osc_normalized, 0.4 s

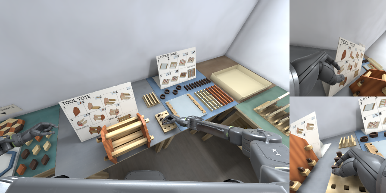R 455 -130 49, -27 81 -52, 95 30 -3, 0, tips 12 32 105, 13 49 106, 6 37 62, -8 34 55, -18 33 50. L 331 484 200, 7 -94 -32, -99 -11 9, 8, tips 12 -25 105, 13 -53 105, 5 -36 62, -8 -33 56, -18 -33 50. Base. Camera 129 3 737, 63 1 -78, 2 -100 0

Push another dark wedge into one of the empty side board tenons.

[0.000, 0.000, 0.000, 0.000, 0.000, 0.000, 1.00, 0.007, 0.049, -0.026, 0.012, -0.050, -0.026, 0.000, -0.001, -0.016, 0.000, 0.000, -0.016, -0.002, 0.000, -0.008, 0.000, 0.000, 0.000, 0.000, 0.000, 0.000, 0.82, 0.000, 0.000, 0.000, 0.000, 0.000, 0.000, 0.000, 0.000, 0.000, 0.000, 0.000, 0.000, 0.000, 0.000, 0.000, 0.000, 0.000, 0.000]
